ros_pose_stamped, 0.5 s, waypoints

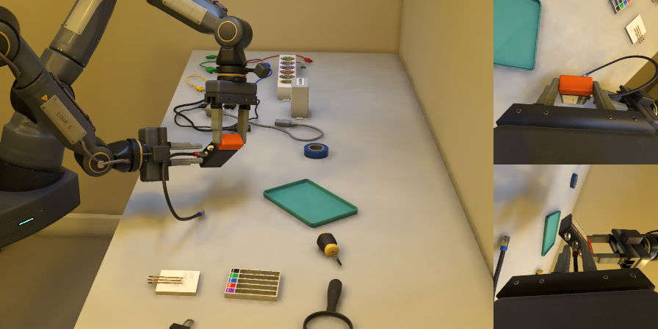R 364 374 137, 35 92 -16, -32 28 91, 19. L 403 437 165, 21 -28 -94, -11 -96 26, 59. Camera 1526 -701 809, -63 67 -40, 73 69 0
right_pose: {position: {x: 0.3638, y: 0.3744, z: 0.1369}, orientation: {x: -0.020, y: 0.761, z: 0.601, w: 0.244}}
right_gripper: {position: 0.0192}
left_pose: {position: {x: 0.4031, y: 0.4375, z: 0.1649}, orientation: {x: 0.983, y: -0.039, z: 0.114, w: 0.139}}
left_gripper: {position: 0.0594}

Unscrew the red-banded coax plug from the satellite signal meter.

right_pose: {position: {x: 0.3643, y: 0.3737, z: 0.1365}, orientation: {x: 0.181, y: 0.782, z: 0.590, w: 0.090}}
right_gripper: {position: 0.0208}
left_pose: {position: {x: 0.4032, y: 0.4380, z: 0.1649}, orientation: {x: 0.983, y: -0.041, z: 0.112, w: 0.138}}
left_gripper: {position: 0.0497}
